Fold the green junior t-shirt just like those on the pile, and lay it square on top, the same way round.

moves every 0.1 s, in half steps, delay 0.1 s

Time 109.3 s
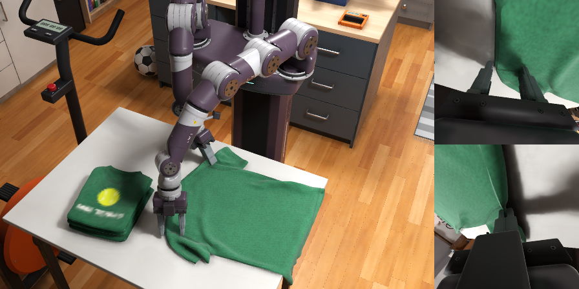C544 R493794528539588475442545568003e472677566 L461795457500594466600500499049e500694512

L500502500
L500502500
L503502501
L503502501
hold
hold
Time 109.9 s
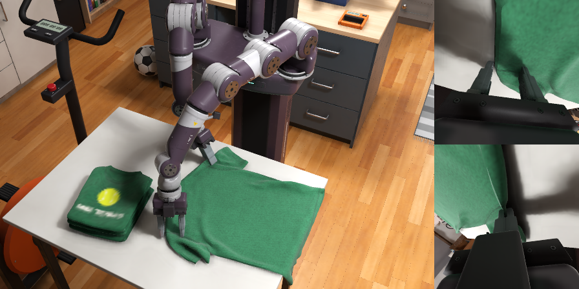C544 R493794529539588475442545568003e472677566 L461795457500594466600500499049e500696512

hold
L501504502
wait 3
L503502501500500500490
L503502501500500500490
L501504502500500500490
L501504502501500502490
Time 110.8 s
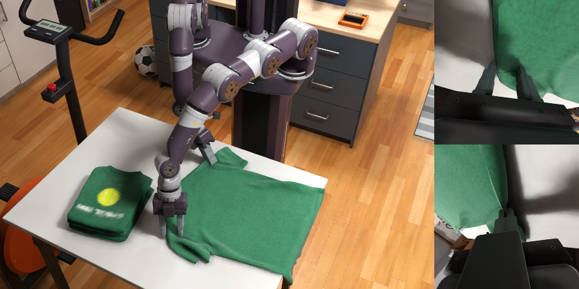C544 R493794529539588475442545568003e472677566 L461795457501594466600499498040e500696512

L501502502499500503490
L501502502498500501490
L501504502500500500490
L501504502501500502490
L501502502501500502490
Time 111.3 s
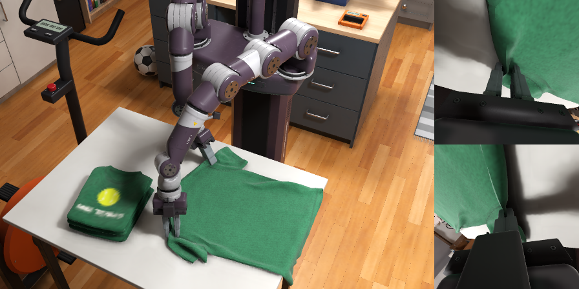C544 R493794529539588475442545568003e472677566 L461795457500594466600499498011e500696512

L501502502500500500495
L501504502500500500495
hold
hold
L501502502
L501502502500498500490
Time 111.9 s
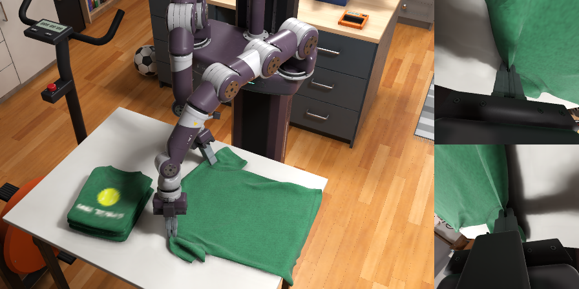C544 R493794529539588475442545568003e472677566 L461795457500594466600499498004e500696512

L501504502
hold
hold
L501502502
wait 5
L501504502
hold
hold
hold
R501494502 L499496503498502501500
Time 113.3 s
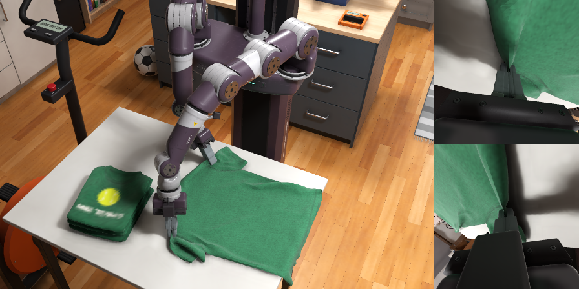C544 R493794529539588475442545568003e472677566 L461795457501594466600499499003e500696512

R502486503 L498486505498504501500
R501476506497498499500 L497474506498504501500
R500472509 L494466510498506501500
R498470513496498497500 L492466514498508501500
R496472514 L490468515497508502500
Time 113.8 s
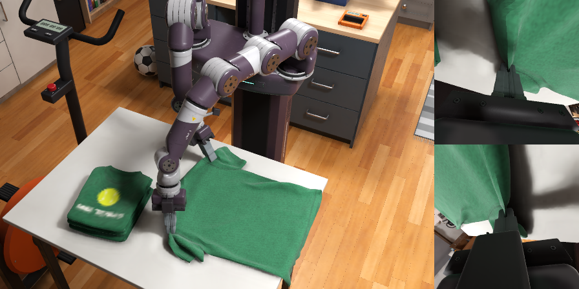C544 R493790529540588474442546567003e471674568 L460791458499593464600500495003e500690513

R496480514498498497500 L486476517497506502500
R495490516498496497500 L484484520498508501500
R492496523496496497500e482486471 L481492524498508501500e496494505
R488500527e480488468 L477498529497508502500e486496519
R484504529497498499500e477498488 L476502531496508500500
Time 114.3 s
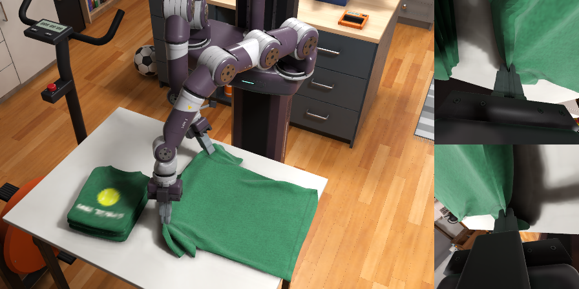C544 R491785534543586472441550564003e469669569 L456786463495593462599501488003e498684516

R486506528496496497500e479506500 L477504533496508500500
R493510524e483510498 L485506527
R497514515497498499500e490514490 L491510517498506501500
R499520507e492520482 L498520508
R502526503 L500526504
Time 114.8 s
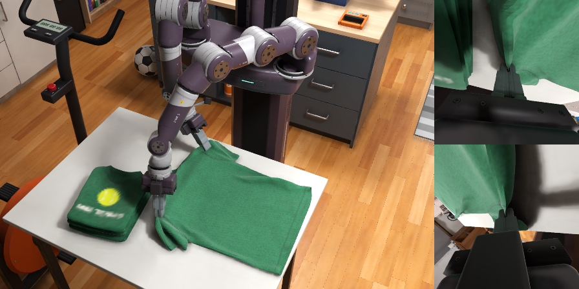C544 R488788539544585471441552561003e464670567 L451788470493591460598500483003e494685520

R502524503e497522481 L501524502
R502516503 L501516502498502501500
R501508502 L501508502
hold
hold
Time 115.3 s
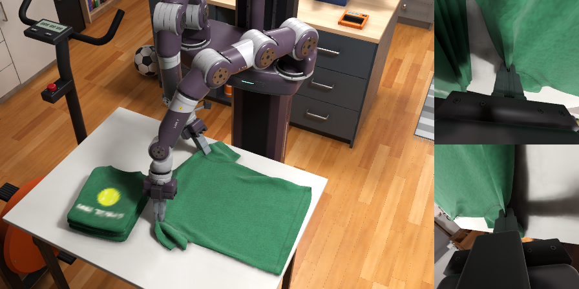C544 R488793540544585471441552561003e463675563 L450793470492591460598500481003e494690520

hold
hold
hold
R504498503 L503498501
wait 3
R503500501500500500527 L501498502500500500526
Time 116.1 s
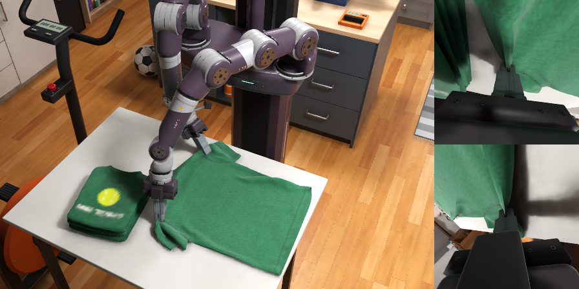C544 R488793540544585471441552561003e463675563 L451793470492591460598500481003e494690520

hold
hold
R500498500 L503498501
R500494500 L503496501
R501490502 L504490503
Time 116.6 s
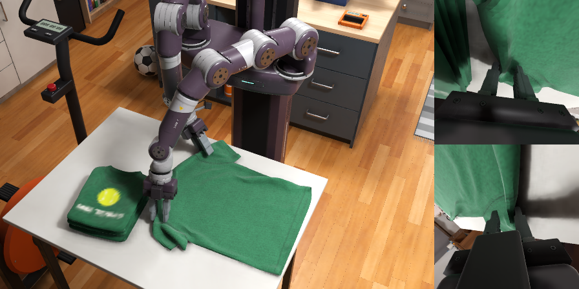C544 R488793540544585471441552561030e463675563 L451793470492591460598500481029e494690520

R499480503 L502480503
R498468505 L501464506
R496452505 L502448508
R494438506 L503434510
R492432507 L505428509
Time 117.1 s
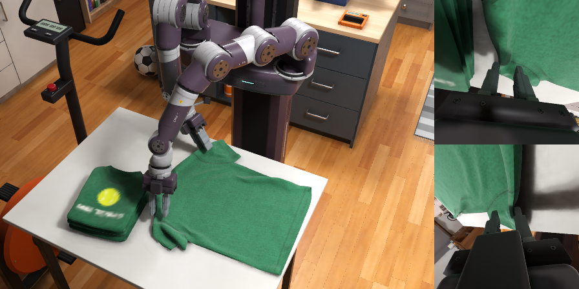C544 R487786540544585471441552561030e463669565 L451786471492591460598500481029e494683521

R492434507 L504430507
R496452505 L503450505
R501476502 L502476503
hold
hold
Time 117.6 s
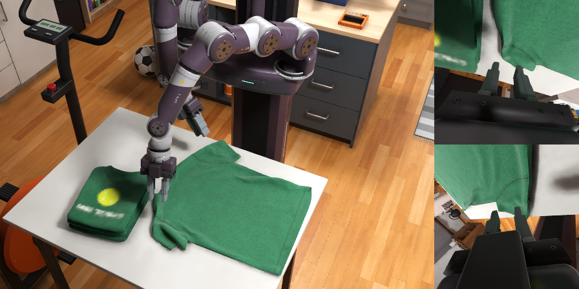C544 R485773542544585471441552561030e463656570 L451772473492591460598501481029e496671523

hold
B496502500
B486508500
B473515501
B461522502
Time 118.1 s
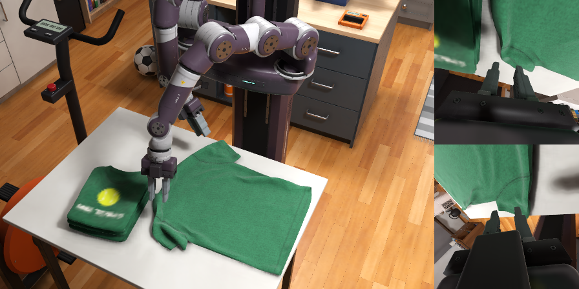C544 R486773543545585471441552561030e465656572 L453773473492591460598500481029e499671524

R510496506 B455525502
B456524501
B464520501
B477513501
hold
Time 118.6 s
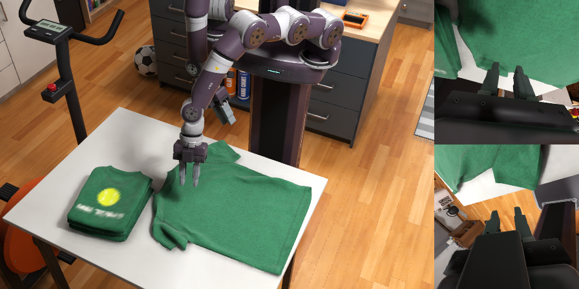C544 R509772557544585471440552561030e485656584 L475772488492591459598501482029e519671537

L493504495502500499500
hold
hold
hold
R508498507501496502514 L515496503501496502514
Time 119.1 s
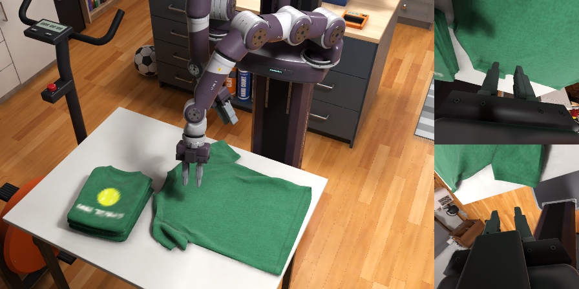C544 R509773557545585471440552561030e487656586 L476773487492591460598500482029e521671538

R507500508502492503500 L523502496503494501500
R506500510504486503500 L535506490505490502500
R509500516505482504500 L547506490507486501500
R511502519506478506500 L559504490510482501500
R512502521506474506500 L567506493511478503500
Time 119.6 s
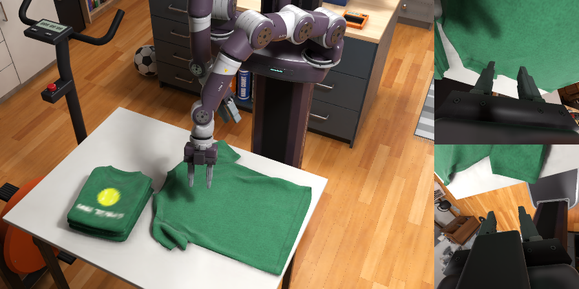C544 R511773559545587478433549556044e488655584 L483774486494593463599502489043e524669536

R509502520507470508500 L573506491513476502500
R503502519508468510500 L578506491513474502500
R499502514508468510500 L581506494513472502500
R494502510504468511500 L581504498513472502500
R491502509502466512500 L581502501511472503500
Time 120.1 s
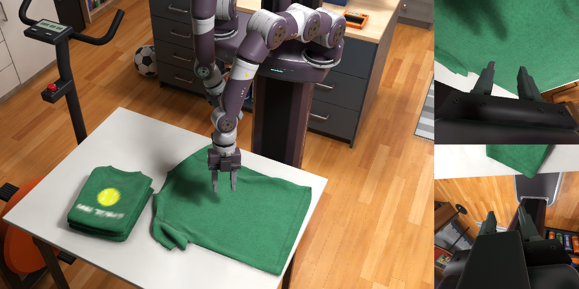C544 R512774564542591495417540539044e490653579 L503776484499596473599505512043e533665529

R491502509502466512500 L581502505511472503500
R490502508503468514500 L578502509511470503500
R489502504502468515500 L578500512511470503500
R490502499499468514500 L576498513511470503500
R490502494496468514500 L575498516510470501500
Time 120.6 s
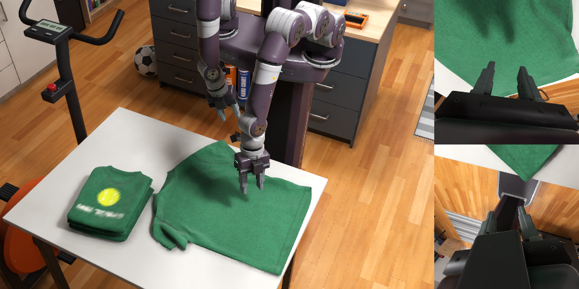C544 R509775565530595508405529512044e493652573 L524777485501598483592506538043e543660523

R489502488496468514500 L574498518508470502500
R487500484494468515500 L572498522508470502500
R487500480493468513500 L571498525508468502500
R487500480493468513500 L569496526508468502500
R491500475491468512500 L567494529508468502500
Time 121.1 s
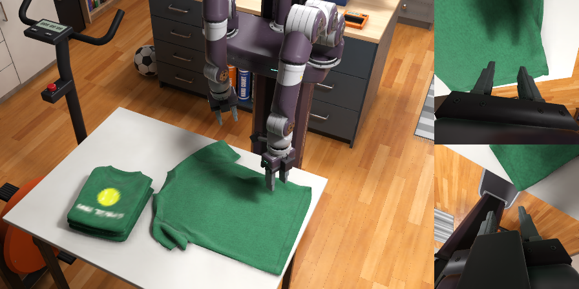C544 R506775562515598510403516482044e498650568 L543777489501600491578505563043e555656520

R494500473490470510500 L562494530506470503500
R499498473489472509500 L556494531505472502500
R501498472490474508500 L551494531505474502500
R503496473490476508500 L545494528504476500500
R504498475492480507500 L537494525504480500500
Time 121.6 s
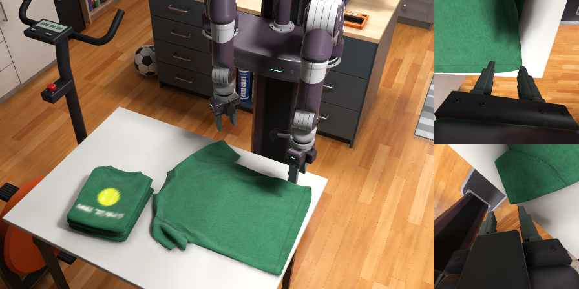C544 R505775554504600504411505455044e502650565 L559776497500600497558502582043e566652519

R504498482493486504500 L527496519503484501500
R500498488495490503500 L518496513503490501500
L508496510502496499500
R500498500 L501498506
hold
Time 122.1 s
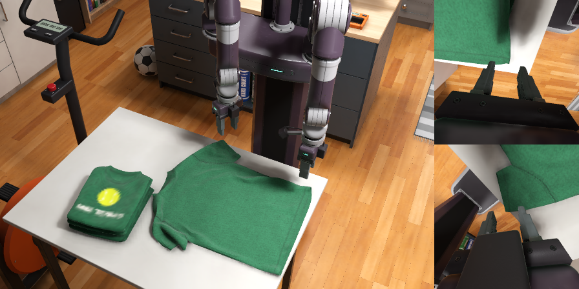C544 R506775549500600500417499444044e505649563 L566775501499600500547500588043e571651519

hold
hold
hold
R497498504
R496498505 L497498504
hold
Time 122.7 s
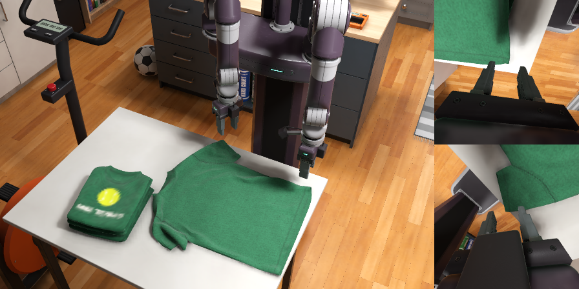C544 R506775549500600500417499444044e505649563 L566775501500600500547500588043e570651519

R497500504
hold
hold
R500514500e502512483 L499512503500498500500e501500502
R500530500e501514486 L498528501e496526480
R501544497e501544477 L500544500500498500500
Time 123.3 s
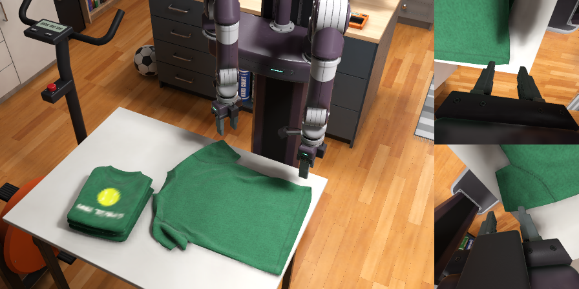C544 R506776549500600500417499444044e504650562 L566776501500600500546500589043e570652519

R502552495500498500500 L500552500500498500500
R503558496 L500556500498496501500
R503554498 L500552500
R502546499 L501544502500498500500
R500536500 L500534500500498500500
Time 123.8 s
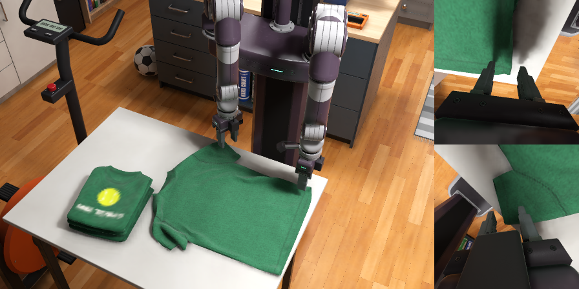C544 R506790548500600501417500444044e505664556 L566790500500600500544500590043e569664512

R498518501 L500518500
R499504503500500500500 L499504503
hold
hold
hold
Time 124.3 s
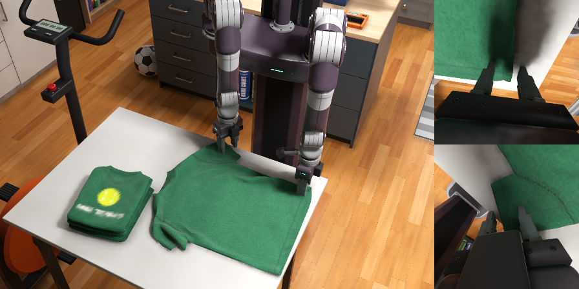C544 R506795548500600501417500444044e505669556 L566795500500600500544500590043e569669510

R498500501 L498500501
R499502503 L499502503
R499504503 L499502503
L501500502
R499502503 L499502503
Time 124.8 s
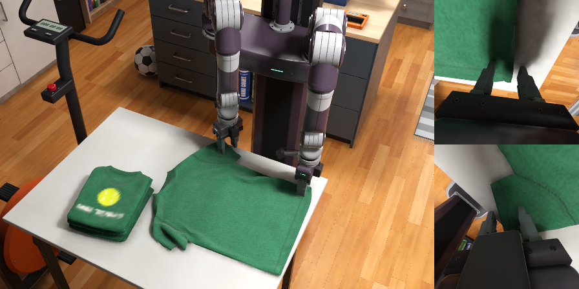C544 R506796547500600501417500444044e505669556 L566796500500600500544500590043e568669510

R499502503 L499502503
R499502503 L499502503
R499502503 L499502503
R499502503
R499502503
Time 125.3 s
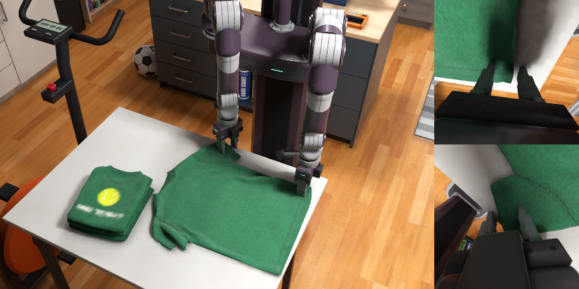C544 R506797547500600501417500444044e505670556 L566797500500600500543500590043e568670510

L499502503
R499502503
hold
hold
hold
R499502503500500500460 L499500503500500500460
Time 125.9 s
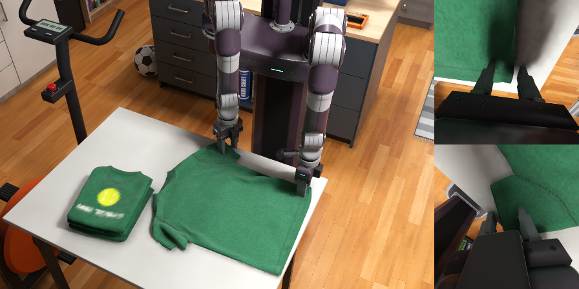C544 R506797547500600500417500444044e505670556 L566797500500600500543500590043e568671510

R499502503500500500460 L499500503500500500460
R499502503500500500461 L500502504500500500490
L500502504500500500495
R500504504
hold
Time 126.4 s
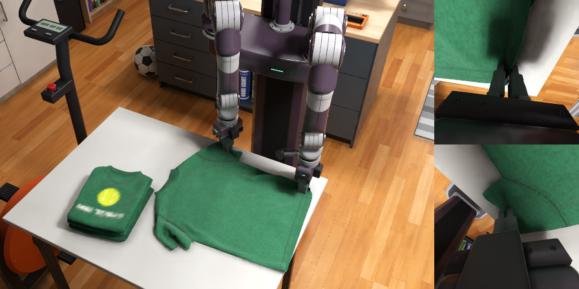C544 R506797547500600500417500444003e505670556 L566797500500600499543501590003e568671510

R500502504
hold
hold
hold
hold
hold
L500502504
hold
hold
R498504505
hold
hold
R500502504500500500500
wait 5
R499494507502498499500 L500494504504500500500
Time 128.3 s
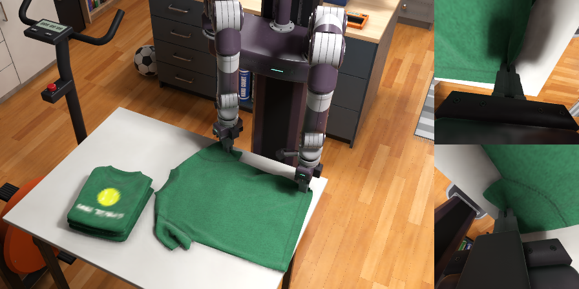C544 R506797547500600500417500444003e505670556 L566797500500600499543501590003e568671510

R501484513505496497500 L501484506508500498500
R503478519507496496500 L502478508509500495500
R509476525508494493500 L505476513509500495500
R512480530508494493500 L506478515507500496500
R514486533507494492500 L506482515505500497500
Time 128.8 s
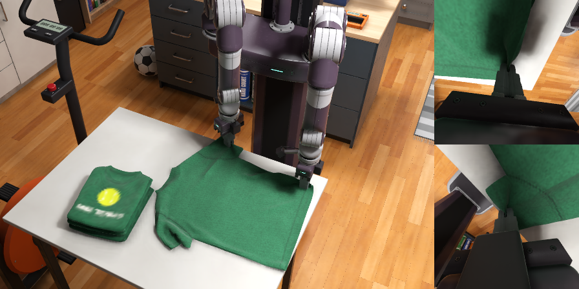C544 R508792551500600504420502440003e506666554 L566792502502600506543494590003e568667511

R516492537506494494500 L507488517
R519494538504492495500 L509492520503500498500
R518496533 L508494518
R516498528502496499500 L506496515502500499500
R508500518 L503498510
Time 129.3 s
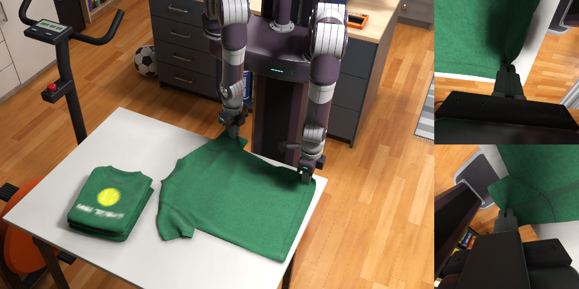C544 R512790558503600507423507437003e509663553 L569790506503600508543491590003e569665512

R500500509
hold
hold
hold
hold
R499492503496496500500 L498494501
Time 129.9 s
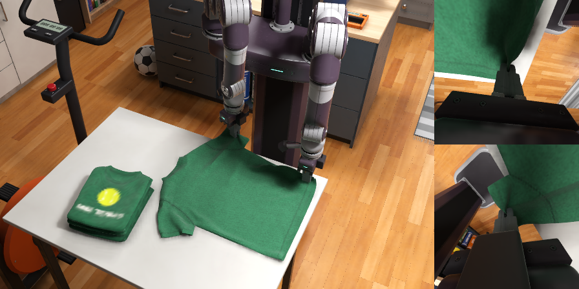C544 R513790560503600508424508436003e511664553 L569790506504600509543491590003e570664512

R497484499492494502500 L497488499497500499500
R495474496490492503500 L497482499
R493466492489490504500 L496478497496502500500
R490456487493488504500 L494476494
R488450482497488502500 L493476492500502500500
